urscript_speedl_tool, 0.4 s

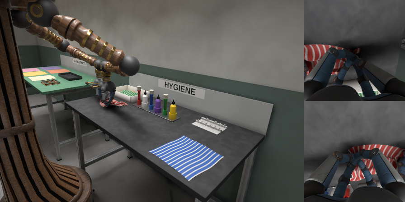R -323 493 1325, 0 100 0, 29 0 96, 12, tips 0 -8 176, 15 -1 170, 2 23 173, 2 4 175. L -412 506 1492, 1 100 1, -96 1 28, 0, tips 0 -2 178, 14 -1 169, 2 -14 170, -10 -8 183. Base. Camera 529, 1 33 94, 100 -2 0

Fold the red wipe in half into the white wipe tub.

speedl(in_tool([0.003, 0.003, 0.001, 0.00, 0.00, 0.00]), a=5) # right
rq_move(255) # right
set_thumb([0.000, 0.000, 0.000]) # right
set_index([0.000, 0.000, 0.000]) # right
set_middle([0.000, 0.000, 0.000]) # right
set_ring([0.000, 0.000, 0.000]) # right
speedl(in_tool([0.001, -0.001, -0.002, 0.00, 0.00, 0.00]), a=5) # left
rq_move(255) # left
set_thumb([0.000, 0.000, 0.000]) # left
set_index([0.000, 0.000, 0.000]) # left
set_middle([0.000, 0.000, 0.000]) # left
set_ring([0.000, 0.000, 0.000]) # left
set_base([0.000, 0.000, 0.000])
